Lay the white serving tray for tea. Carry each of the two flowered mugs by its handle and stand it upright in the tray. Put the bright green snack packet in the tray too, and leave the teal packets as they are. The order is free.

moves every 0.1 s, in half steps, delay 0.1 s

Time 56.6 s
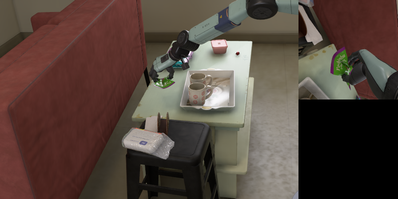C529 R495703658497591541400500493040t515519624i521575625m504575625r488570622l472571609e584604588

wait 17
R501496513499506503500
R500492526499514507500
R501488545497522514500
R501486556497528520500
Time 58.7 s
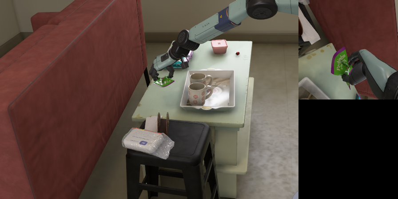C529 R495703659497591541400499496040t515519624i521575625m504575625r488570622l472571609e584604589

R505484567496534523500
R508482574496538523500
R513482577496540523500
R518482579498540522500e510494541
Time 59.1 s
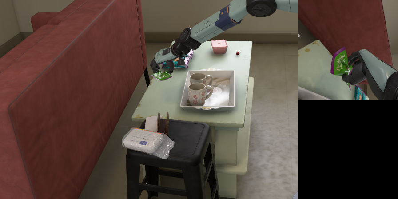C529 R496700671493592539403485518040t515519624i521575625m504575625r488570622l472571609e585603594

R527486578497542520500e517482558
R533488577497542519500e521478565
R539490575494544517500e520484561
R542492574493542516500e518490551
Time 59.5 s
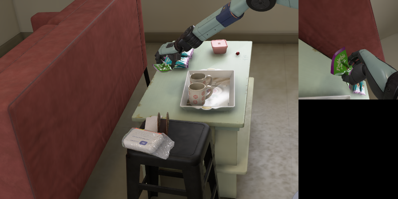C529 R501697685492592539413474542040t515519624i521575625m504575625r488570622l472571609e587601602

R545494570493544514500e518494545
R551498568494544511500e516496541
R556500564492544512500
R559502561491544510500
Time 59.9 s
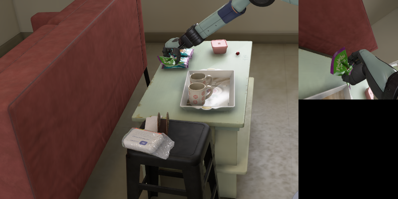C529 R509697697494593537430470564040t515519624i521575625m504575625r488570622l472571609e591600611

R561504555490544508500
R564506552490544506500
R566510547488544507500
R569512544488544507500
